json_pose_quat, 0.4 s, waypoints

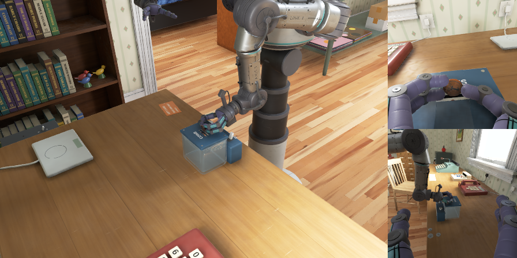R 313 -213 301, 24 97 -7, 96 -23 16, 83, tips 0 -50 96, 8 49 97, -8 49 97. L 411 135 109, 98 -3 -21, -7 -98 -19, 12, tips 0 14 84, 8 -9 86, -8 -11 85. Camera 805 692 590, -45 -68 -58, -82 58 -5
{"right": {"position": [0.313, -0.213, 0.301], "rotation": [0.377, -0.538, -0.495, -0.568], "gripper": 0.083, "thumb": [0.000, -0.050, 0.096], "index": [0.008, 0.049, 0.097], "middle": [-0.008, 0.049, 0.097]}, "left": {"position": [0.411, 0.135, 0.109], "rotation": [0.053, -0.772, 0.086, -0.628], "gripper": 0.012, "thumb": [0.000, 0.014, 0.084], "index": [0.008, -0.009, 0.086], "middle": [-0.008, -0.011, 0.085]}}

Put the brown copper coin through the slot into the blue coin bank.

{"left": {"position": [0.413, 0.135, 0.106], "gripper": 0.000, "thumb": [0.000, 0.009, 0.081], "index": [0.008, -0.007, 0.085], "middle": [-0.008, -0.007, 0.083]}}
